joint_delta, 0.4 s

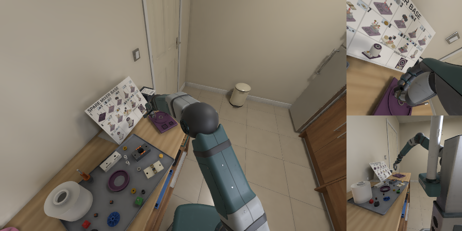R joints -39 46 78 16 -8, 601 459 148, 10 -2 -99, 70 71 5, 10, tips 16 35 124, 24 61 125, 7 59 125. Torso joints 686. Base. Camera 19 190 780, 69 15 -71, 21 -98 0

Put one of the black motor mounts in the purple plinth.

R529584314595501490t501509497i499495499m499497499 B500500500
